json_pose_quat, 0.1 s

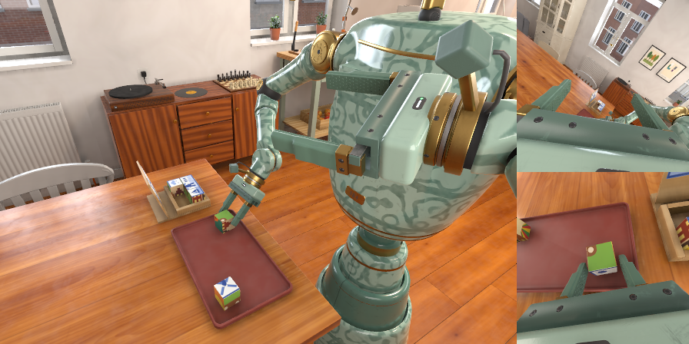R 367 -271 42, 71 11 -70, 15 -99 0, 57. L 429 145 533, 38 -92 -7, -87 -39 30, 110. Base. Camera 638 394 649, -42 -74 -53, -87 49 0
{"right": {"position": [0.367, -0.271, 0.042], "rotation": [0.029, -0.919, -0.071, -0.386], "gripper": 0.057}, "left": {"position": [0.429, 0.145, 0.533], "rotation": [0.461, 0.664, -0.308, 0.502], "gripper": 0.110}, "base": [0.000, 0.000, 0.000]}

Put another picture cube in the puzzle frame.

{"right": {"position": [0.366, -0.271, 0.042], "gripper": 0.034}, "left": {"position": [0.429, 0.145, 0.532]}}
